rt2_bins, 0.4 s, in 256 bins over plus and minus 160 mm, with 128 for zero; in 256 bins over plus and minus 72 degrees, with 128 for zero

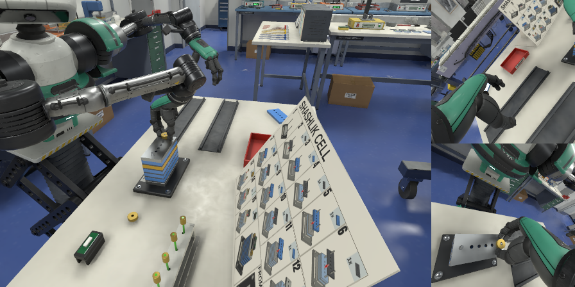R 418 22 119, 0 -1 -100, -91 41 -1, 22, tips 14 29 125, 24 66 125, 7 67 126, -10 42 56, -22 42 51. L 414 323 183, 1 -1 -100, -98 20 -1, 77, tips 15 -1 124, 24 -93 126, 6 -93 125, -10 -40 66, -21 -39 60. Base. Camera 777 -516 496, -30 78 -54, 93 36 0

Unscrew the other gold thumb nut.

0 127 128 128 128 128 51 177 129 124 127 127 130 128 127 129 127 128 127 134 128 126 133 128 128 128 128 128 128 50 128 128 128 128 128 128 128 128 128 128 128 128 128 128 128 128 128 128
